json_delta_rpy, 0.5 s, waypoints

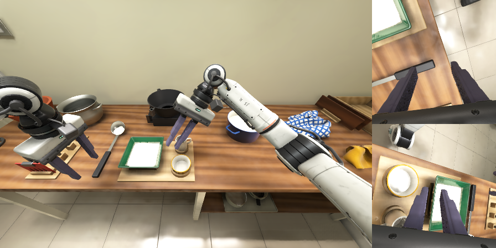R 436 46 141, -33 51 -79, 0 84 55, 24. L 369 337 111, 1 5 -100, -98 20 0, 65. Base. Head 0 42. Camera 154 0 489, 74 0 -67, 0 -100 0

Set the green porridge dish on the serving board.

{"right": {"position": {"x": -11.2, "y": -11.1, "z": 13.7}, "rotation": {"roll": 0.0, "pitch": 0.4, "yaw": 0.3}}, "left": {"position": {"x": -0.1, "y": 0.1, "z": -0.1}}}
